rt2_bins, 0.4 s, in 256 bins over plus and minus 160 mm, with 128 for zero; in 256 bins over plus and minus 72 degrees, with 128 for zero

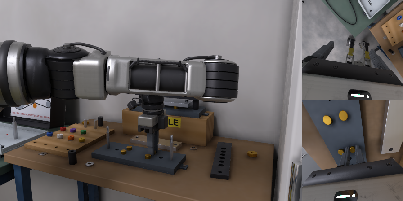R 276 -434 16, 0 0 -100, 82 -57 0, 17. L 367 167 244, 0 0 -100, 0 -100 0, 110. Base. Camera -522 -287 347, 96 -17 -21, -18 -98 0

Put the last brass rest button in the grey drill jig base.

0 128 128 127 128 129 128 189 128 128 128 128 128 128 0 128 128 128
